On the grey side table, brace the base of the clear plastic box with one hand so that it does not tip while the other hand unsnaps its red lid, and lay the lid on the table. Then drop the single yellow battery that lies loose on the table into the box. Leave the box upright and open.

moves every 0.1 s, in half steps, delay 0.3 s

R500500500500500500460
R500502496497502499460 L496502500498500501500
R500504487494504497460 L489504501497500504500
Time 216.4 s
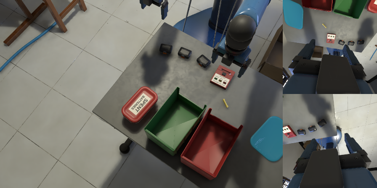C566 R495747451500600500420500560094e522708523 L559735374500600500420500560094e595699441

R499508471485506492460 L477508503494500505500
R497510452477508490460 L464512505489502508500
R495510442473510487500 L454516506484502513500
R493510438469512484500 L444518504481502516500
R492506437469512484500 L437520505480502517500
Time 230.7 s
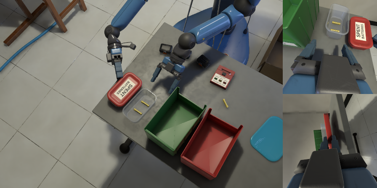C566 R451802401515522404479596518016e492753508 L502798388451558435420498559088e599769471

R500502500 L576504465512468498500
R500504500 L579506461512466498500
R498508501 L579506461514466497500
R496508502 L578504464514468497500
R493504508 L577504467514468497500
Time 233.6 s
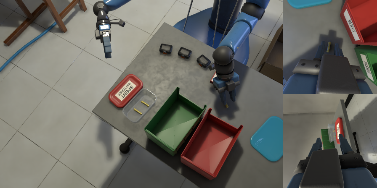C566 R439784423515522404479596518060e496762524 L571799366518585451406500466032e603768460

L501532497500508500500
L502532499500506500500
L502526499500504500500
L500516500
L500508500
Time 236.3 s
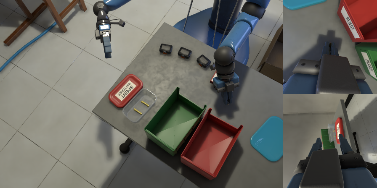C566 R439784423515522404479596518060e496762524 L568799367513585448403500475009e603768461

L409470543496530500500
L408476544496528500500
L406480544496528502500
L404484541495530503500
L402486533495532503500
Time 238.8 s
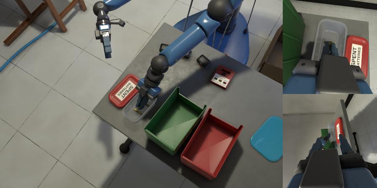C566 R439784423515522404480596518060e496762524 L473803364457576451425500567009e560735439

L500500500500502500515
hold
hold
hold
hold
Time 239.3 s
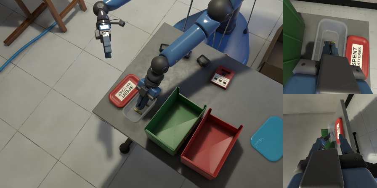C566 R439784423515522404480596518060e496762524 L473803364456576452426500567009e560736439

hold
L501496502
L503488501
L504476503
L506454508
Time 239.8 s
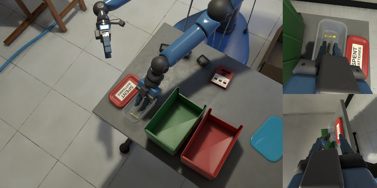C566 R439784423515522404480596518060e496762524 L473802364456576452426500567024e560736439

L512436514500500500536
L523434526
L534440539
L545452548
L550464553
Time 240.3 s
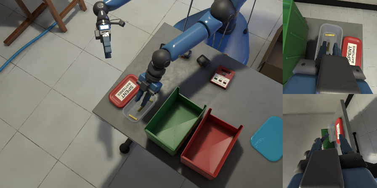C566 R439784423515522404480596518060e496762524 L476789368456576452426500567024e566745444

L539476545
L525486530
L511494512
hold
hold
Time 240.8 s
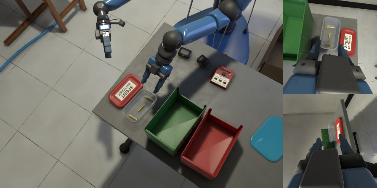C566 R440784423515522404479596518060e496762524 L487780380456576452426500567060e576756453

L500500500
hold
hold
hold
hold
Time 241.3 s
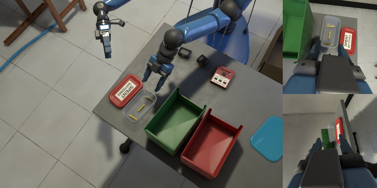C566 R439784423515522404479596518060e496762524 L487780380456576452426500567060e576756453

hold
hold
hold
hold
hold
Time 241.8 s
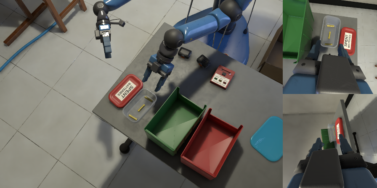C566 R439784423515522404480596518060e496762524 L487780380456576452426500567060e576756453

done
